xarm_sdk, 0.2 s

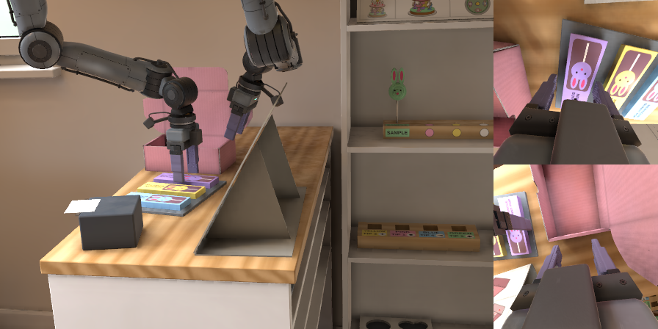R 396 -135 106, 2 38 -93, 100 -6 0, 60. L 237 -47 34, 0 0 -100, -99 12 0, 72. Base. Camera -1338 -641 534, 93 25 -28, 25 -97 -5
right.set_servo_cartesian([395.8, -134.7, 106.0, 179.9, -22.2, 86.9])
right.set_gripper_position(544)
left.set_servo_cartesian([236.9, -46.8, 34.4, 180.0, 0.0, -96.8])
left.set_gripper_position(648)
base.move(0.0, 0.0, 0.0)

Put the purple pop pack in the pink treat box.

left.set_servo_cartesian([236.9, -46.7, 25.4, 180.1, -0.2, -96.8])
